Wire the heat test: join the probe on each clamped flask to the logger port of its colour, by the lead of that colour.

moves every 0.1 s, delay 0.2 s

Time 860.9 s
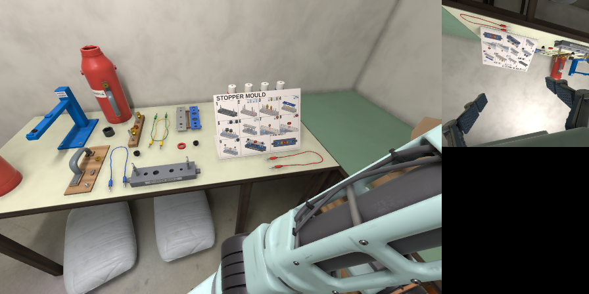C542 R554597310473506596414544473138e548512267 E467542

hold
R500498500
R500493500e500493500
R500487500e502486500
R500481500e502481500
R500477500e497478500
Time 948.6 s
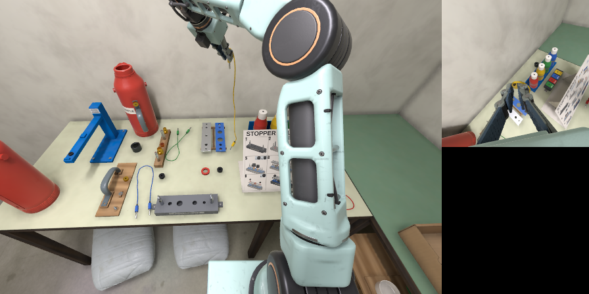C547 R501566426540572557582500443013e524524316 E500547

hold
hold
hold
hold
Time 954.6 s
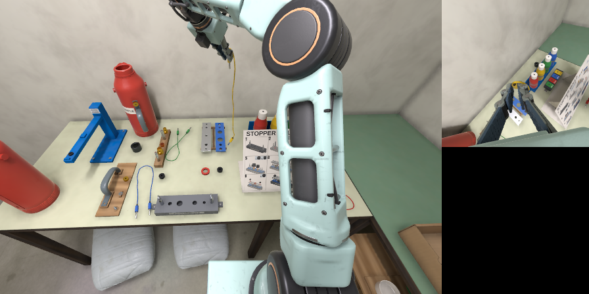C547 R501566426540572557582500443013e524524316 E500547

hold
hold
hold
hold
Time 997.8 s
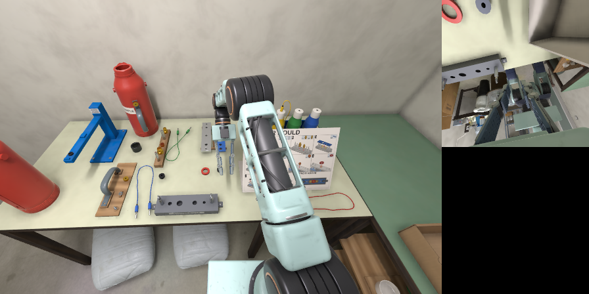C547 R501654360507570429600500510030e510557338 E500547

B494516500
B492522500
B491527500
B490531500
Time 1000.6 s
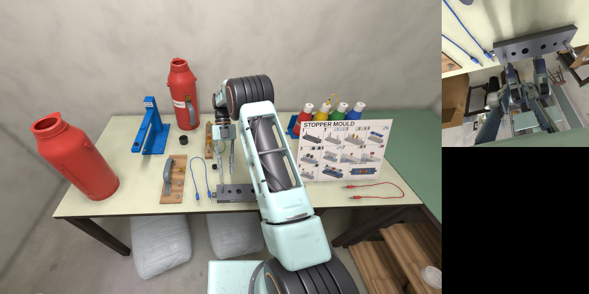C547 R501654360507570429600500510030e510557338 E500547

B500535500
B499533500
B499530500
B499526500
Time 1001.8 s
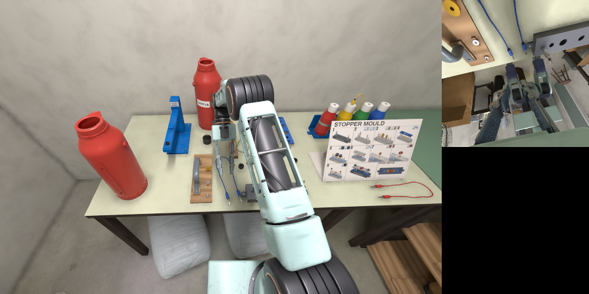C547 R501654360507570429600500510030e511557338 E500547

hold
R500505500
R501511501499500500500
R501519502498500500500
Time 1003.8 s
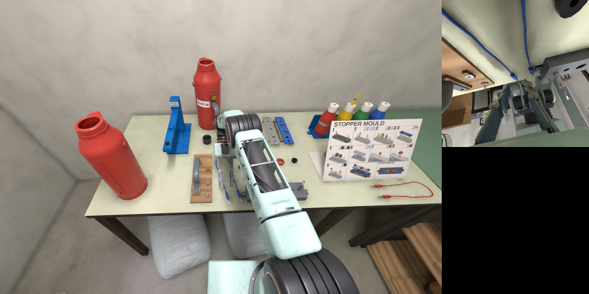C547 R502682362507563423600500509030e511588345 E500547

R501516489
R500513492
R500509496
R500505499
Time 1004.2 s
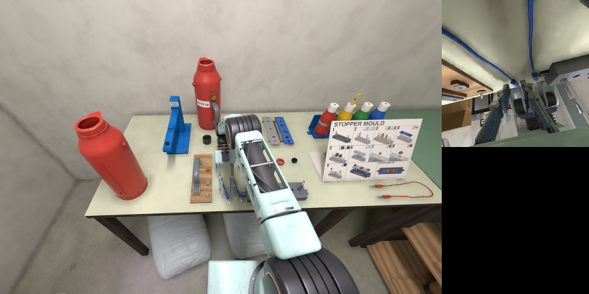C547 R503689357506563422600500508030e511589345 E500547

R500503501
hold
hold
R500503501501500500490
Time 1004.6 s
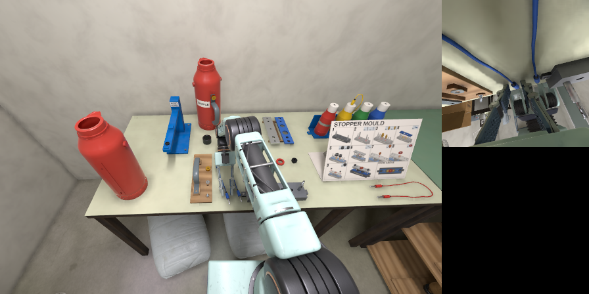C547 R503691356506563422600500508030e510590345 E500547

R500503501501500500490
R500503501501500500490
R501502500501500500490
R501502500501500500490
R500502500500500500485
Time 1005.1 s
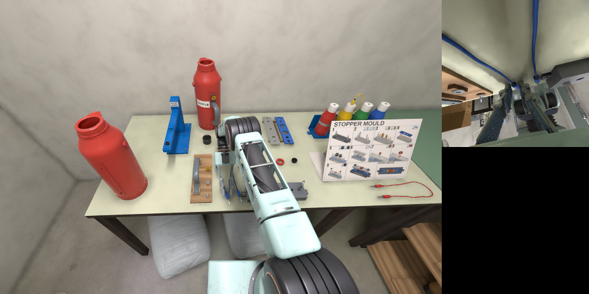C547 R502691356506563422600500508020e511590345 E500547

hold
hold
hold
hold
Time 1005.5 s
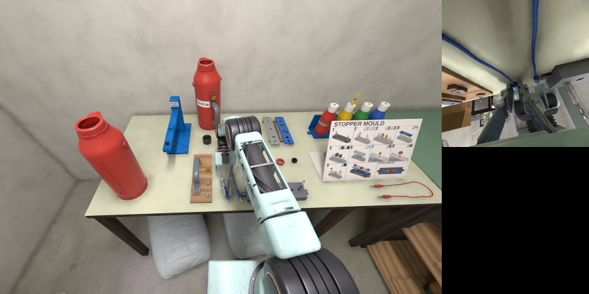C547 R503691356506563422600500508013e511590345 E500547

R501502500501500499500
R501501500502500500500
R502496500503501500500
R503488500505502500500
R504475501507503500500
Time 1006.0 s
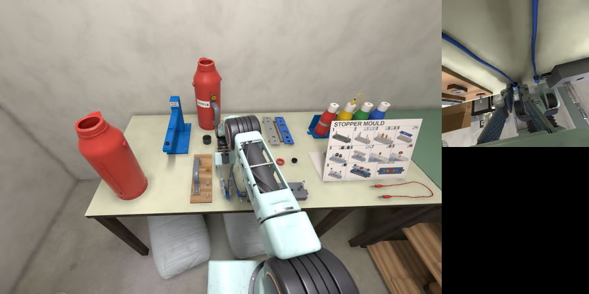C547 R503691356506564423600500508013e511589345 E500547

R504462501509504500500
R504452500509504501500
R504445500509504501500
R504440500509504500500
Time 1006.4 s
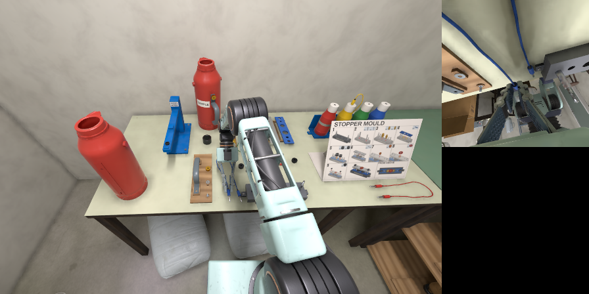C547 R504681356503571430600500504013e512570342 E500547

R504439498509504499500
R505438495509505499500
R505438492508506500500
R505439490508506500500
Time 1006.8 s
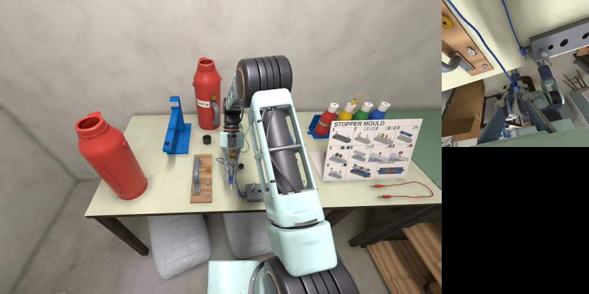C547 R506656356499581442600500498013e516542330 E500547

R504441489507507499500
R503441489507507499500
R504442488507507499500
R504443487505507499500
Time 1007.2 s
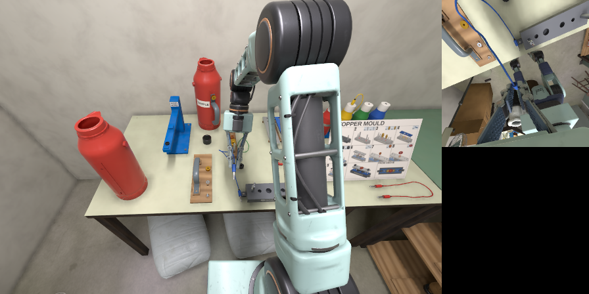C547 R508629351494589454599500488013e520520310 E500547

R503443485504506499500
R501444488502505499500
R500444491501505499500
R500445496501505499500
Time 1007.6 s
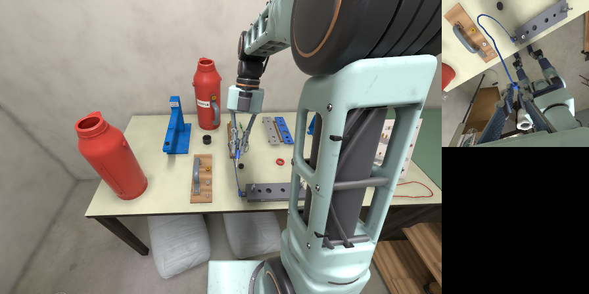C547 R510607346491593463598501479013e524508289 E500547

R500447500502504499500
R503453504503504499500
R507463506503504499500
R512471510504503498500
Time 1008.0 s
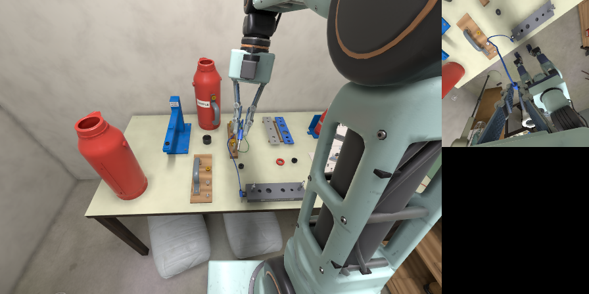C547 R510579343490594468596500471013e526504279 E500547

R517476515505503498500
R520482520507503497500
R521487527509502497500
R522492533510502496500
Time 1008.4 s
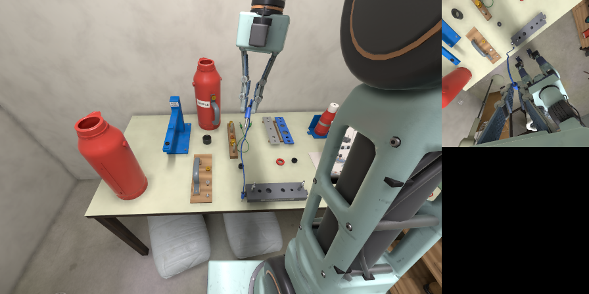C547 R514566346491596474594500466013e527504277 E500547

R523496536510502496500
R527498539511501495500
R532498541512501495500
R536497541513502495500
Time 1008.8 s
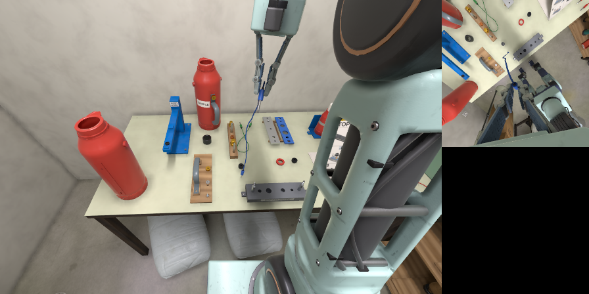C547 R523561358494599487593500463013e527505282 E500547

R541497542513502494500
R542498543513501494500
R542498543513501494500
R542497543513502494500
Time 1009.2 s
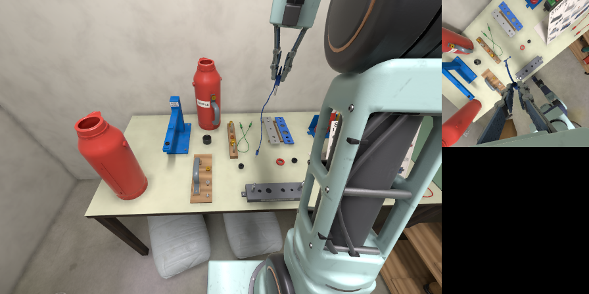C547 R540560378503600506592500460013e529507289 E500547

R542497543513502494500
R542497544513502494500
R542497543513501494500
R539497541512501495500
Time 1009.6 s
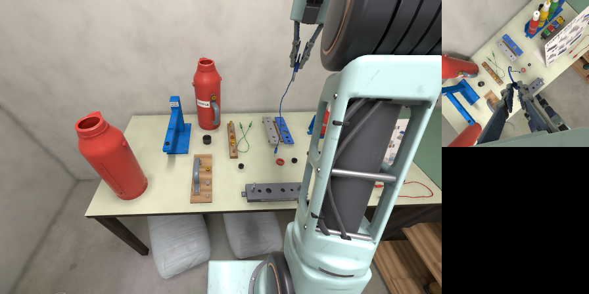C547 R558559397511597523591500458013e532511297 E500547

R535497537511501495500
R532497533510501495500
R526498527509501496500
R522498523508501496500
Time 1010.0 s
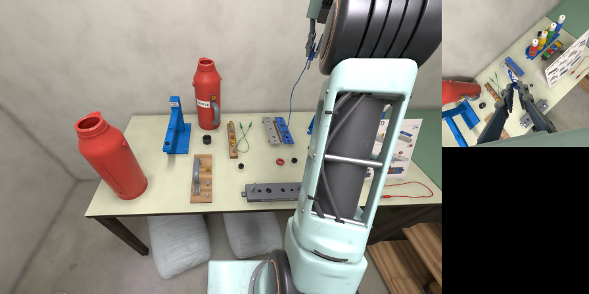C547 R573558413518591537590500456013e537517306 E500547

R520497521507501497500
R519498521506501497500
R519500520506501497500
R517500517505501497500
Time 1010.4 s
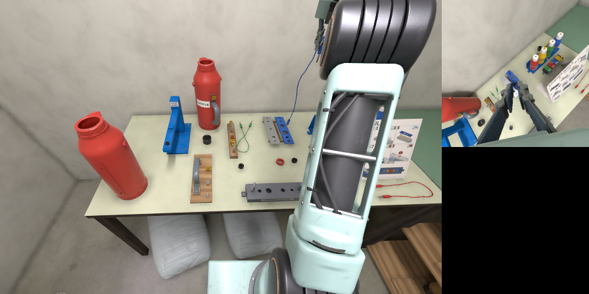C547 R586556425524584548589500455013e541522312 E500547

R511499512504500498500
R506499506
hold
hold
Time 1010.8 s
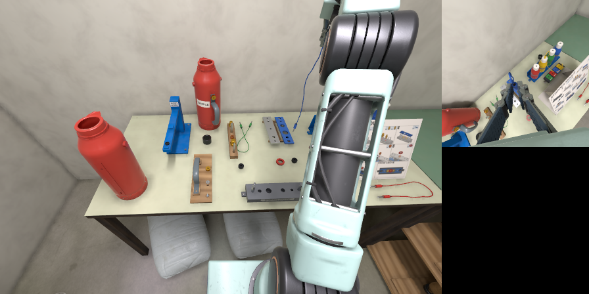C547 R593557432528580553589500454013e544526316 E500547

R500500500
hold
hold
hold
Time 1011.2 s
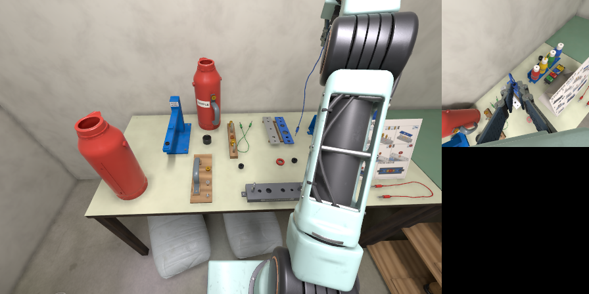C547 R593556433528580554589500454013e544526317 E500547

hold
hold
hold
hold
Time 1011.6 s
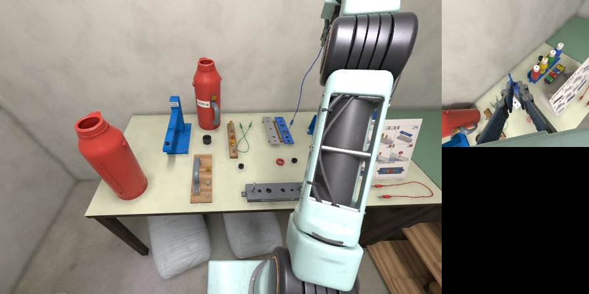C547 R593556433528580554589500454013e544526317 E500547

hold
hold
hold
hold
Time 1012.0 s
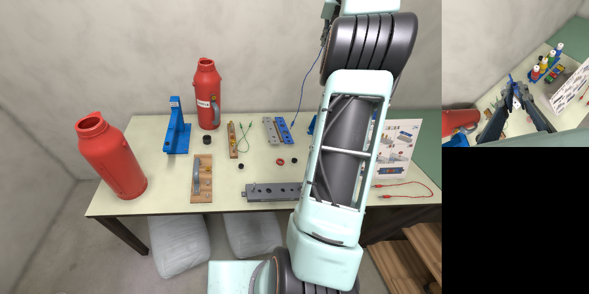C547 R593556433528580554589500454013e544526317 E500547

hold
hold
hold
hold
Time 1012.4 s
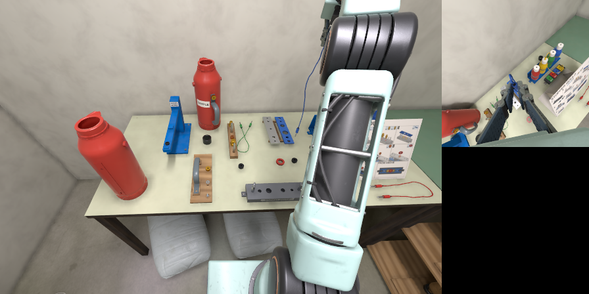C547 R593556433528580554589500454013e544526317 E500547

hold
hold
hold
hold
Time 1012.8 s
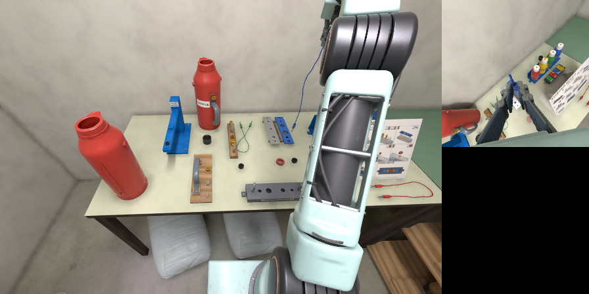C547 R593556433528580554589500454013e544526317 E500547

hold
R499500500
R498500500 B500499500
R497500500 B500497500
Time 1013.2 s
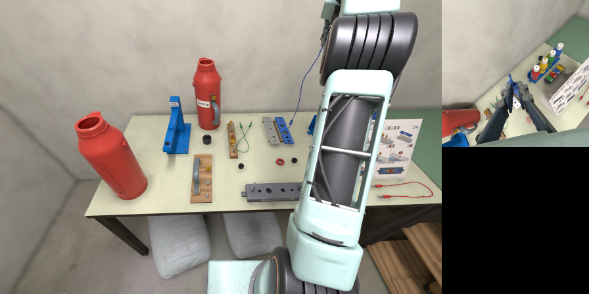C547 R593556433528580554589500454013e544526317 E500547

R497499500 B500496500
R496499500 B500495500
R494500500 B500494500
R493500500 B500493500
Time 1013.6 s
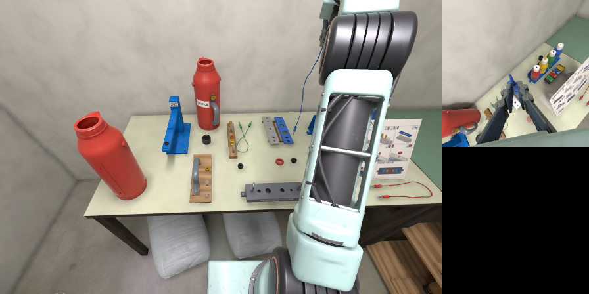C547 R592556433528580554589500454013e543526316 E500547

R493500500 B500493500
R491500499 B501492500
R490500499 B501490500
R490500500 B500489500
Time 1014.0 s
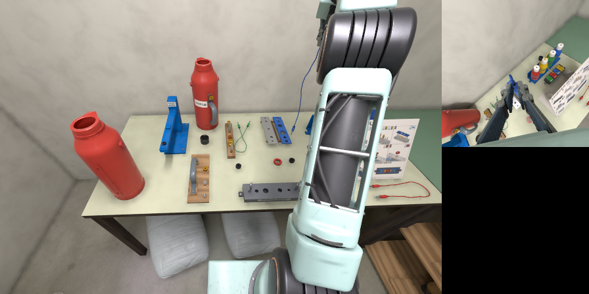C547 R589556433528579554589500454013e542525316 E500547

R489500500 B500489500
R488499499 B500488500
R487500500 B500487500
R487501500 B500486500
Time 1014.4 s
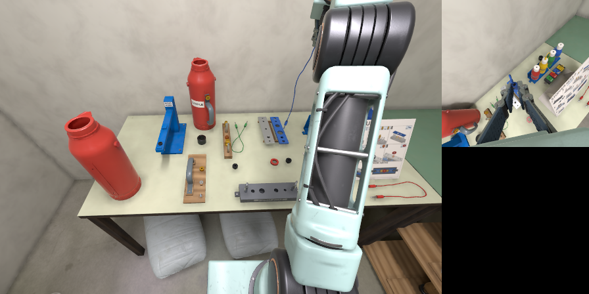C547 R585557433528580554589500454013e540523314 E500547

R486500499 B501486500
R484499499 B501486500
R485500500 B500485500
R485500500 B500484500
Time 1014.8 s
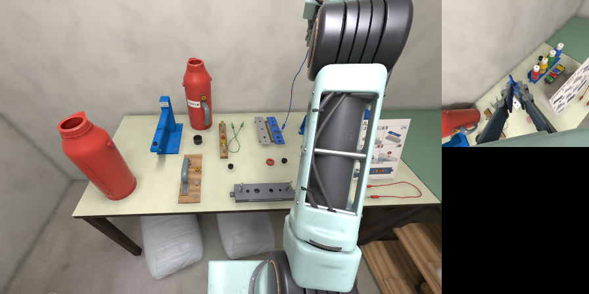C547 R580556433528579554589500454013e537522313 E500547

R485500499 B501484500
R483500499 B501484500
R482500500 B500483500
R484500499 B500483500
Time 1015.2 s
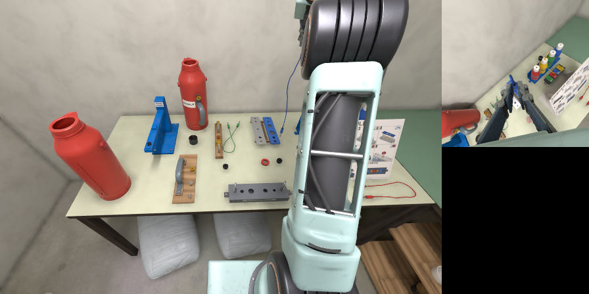C547 R572556432528580554589500454013e533520311 E500547

R483500499 B500483500
R483500500 B501483500
R482499500 B501483500
R484500499 B500483500
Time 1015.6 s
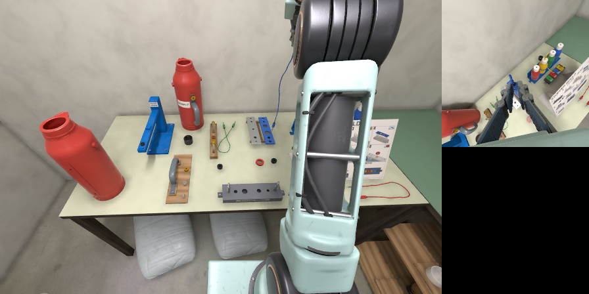C547 R565556432528579554589500454013e529519310 E500547

R484500499 B500483500
R484499499 B500484501
R484500500 B501484501
R483500500 B501484500
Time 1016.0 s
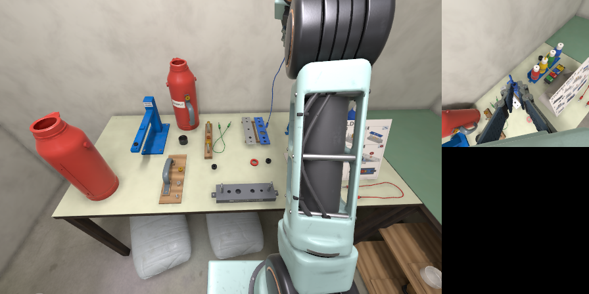C547 R557556432528579554589500454013e526518309 E500547

R485500500 B501485500
R486500499 B500486500
R485500499 B500486500
R486500499 B500486500
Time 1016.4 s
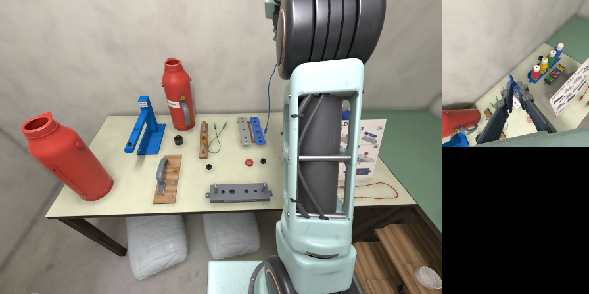C547 R551556432528579554589500454013e524518308 E500547

R488500500 B500487500
R488500500 B500488500
R489500500 B501489500
R489500500 B501489500
